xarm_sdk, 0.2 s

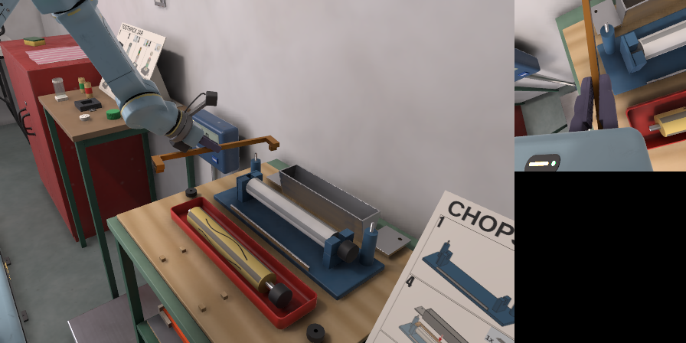R 631 209 144, 76 -15 -64, -20 -98 0, 8. Base. Camera 213 -495 533, 53 69 -49, 79 -61 1
arm.set_servo_cartesian([631.2, 208.7, 143.5, -179.9, -50.3, -11.4])
arm.set_gripper_position(98)
base.move(0.0, 0.0, 0.0)

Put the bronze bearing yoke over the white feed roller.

arm.set_servo_cartesian([640.9, 183.6, 165.4, -179.7, -50.8, -21.4])
arm.set_gripper_position(1)
